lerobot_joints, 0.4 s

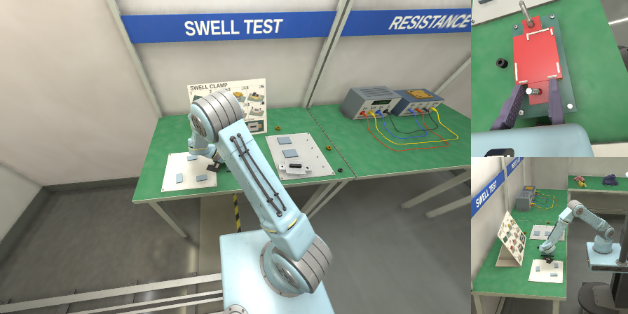R joints -34 46 -4 104 -64 81 -52, 495 118 36, -2 -77 -64, -100 2 1, 42. Torso joints 458. Base. Head -8 50. Camera 17 174 636, 64 -9 -76, -13 -99 0
{"j1.pos": -34.1, "j2.pos": 45.9, "j3.pos": -4.1, "j4.pos": 103.9, "j5.pos": -64.4, "j6.pos": 81.1, "j7.pos": -52.4, "grip.pos": 58, "t1.pos": 458.0, "forward.pos": 0.0, "left.pos": 0.0, "turn_left.pos": 0.0, "pan.pos": -7.7, "tilt.pos": 49.7}

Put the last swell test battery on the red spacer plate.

{"j1.pos": -34.8, "j2.pos": 39.5, "j3.pos": -4.6, "j4.pos": 104.4, "j5.pos": -64.9, "j6.pos": 85.0, "j7.pos": -58.5, "grip.pos": 58, "t1.pos": 458.1, "forward.pos": 0.0, "left.pos": 0.1, "turn_left.pos": 0.0, "pan.pos": -7.7, "tilt.pos": 49.7}
